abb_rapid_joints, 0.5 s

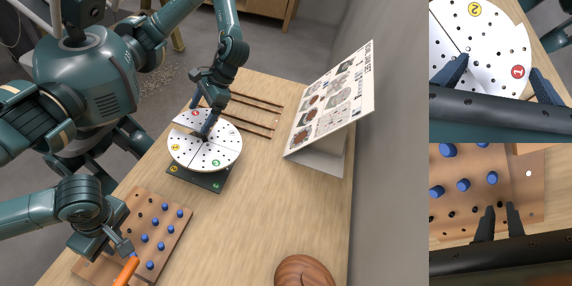R joints 130 81 -121 127 -80 93 -135, 334 -337 56, -1 0 -100, 0 -100 0, 19. L joints 137 24 -127 103 -23 68 93, 358 42 143, -31 -30 -90, -70 71 0, 98. Torso joints 256. Base. Camera 592 -429 617, -24 62 -75, 91 41 5
T_ROB_R: MoveAbsJ [129.7,80.8,-121.3,126.8,-80.4,93.3,-135.3], vmax, fine, tool0;
T_ROB_R: g_MoveTo 19.2;
T_ROB_L: MoveAbsJ [137.1,23.8,-127.2,103.1,-22.7,67.9,92.9], vmax, fine, tool0;
T_ROB_L: g_MoveTo 98.2;
Set_torso [256.0];
Set_base [0.0,0.0,0.0];

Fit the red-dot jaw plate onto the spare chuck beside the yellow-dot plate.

T_ROB_L: MoveAbsJ [136.3,23.7,-127.6,103.6,-23.2,66.6,93.0], vmax, fine, tool0;
T_ROB_L: g_MoveTo 88.7;
